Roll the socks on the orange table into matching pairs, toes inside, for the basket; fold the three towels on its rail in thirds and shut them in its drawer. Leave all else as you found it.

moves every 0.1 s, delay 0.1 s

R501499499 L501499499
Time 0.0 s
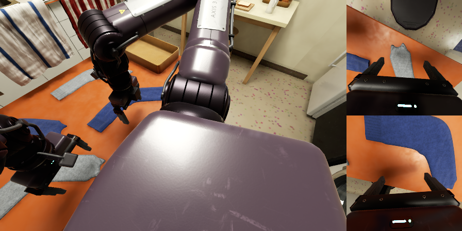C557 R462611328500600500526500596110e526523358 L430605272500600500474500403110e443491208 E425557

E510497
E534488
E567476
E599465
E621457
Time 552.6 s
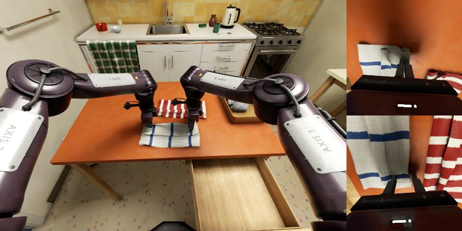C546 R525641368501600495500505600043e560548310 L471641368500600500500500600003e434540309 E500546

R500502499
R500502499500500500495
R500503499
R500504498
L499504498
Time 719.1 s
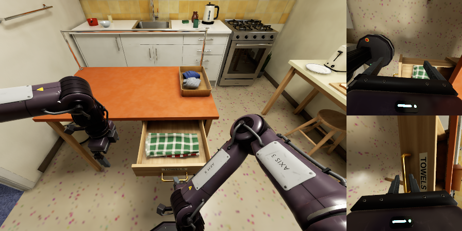C546 R504667306479562576498423563025e556576307 L439625321500600500500500600110e385535277 E500546

hold
hold
R499502502
R498505506501500500500
R498506508
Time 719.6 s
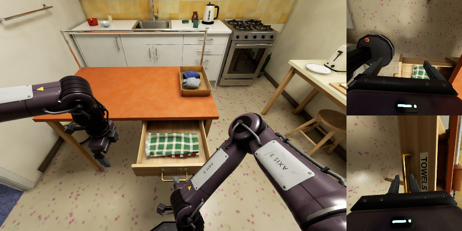C546 R503668307479562576498422563025e555575307 L440624321500600500500500600110e385534277 E500546

R498506508
R499506507
R499505507
R499503504
hold
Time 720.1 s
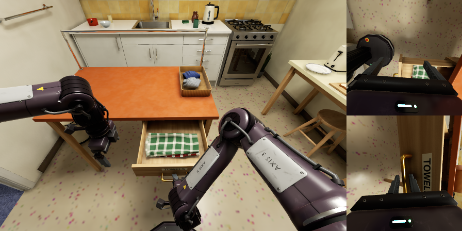C546 R502672312479561576498422562025e547571307 L440624321500600500500500600110e385534277 E500546

hold
hold
R501499499500501500475
hold
hold
hold
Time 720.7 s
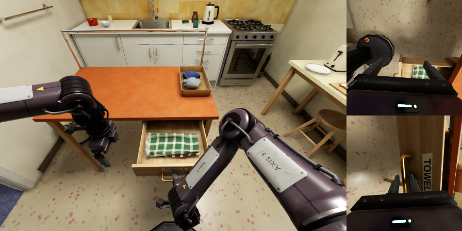C546 R502672312480562576499422563025e547571307 L440624321500600500500500600110e385534277 E500546

hold
hold
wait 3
R500499501
R500499503
R500499505
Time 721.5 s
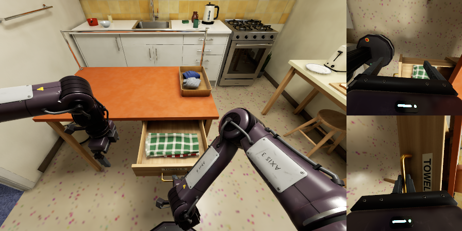C546 R502672312480562576498422563010e547571307 L440624321500600500500500600110e385535277 E500546

R500499509
R500499512
R500499515
R500500518
R500500521
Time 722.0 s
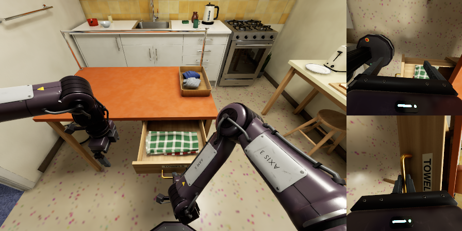C546 R502672316480562576498422563010e544567308 L440624321500600500500500600110e385535278 E500546

R500500523
R500499527
R500499529
R500499530
R500499531501501501500
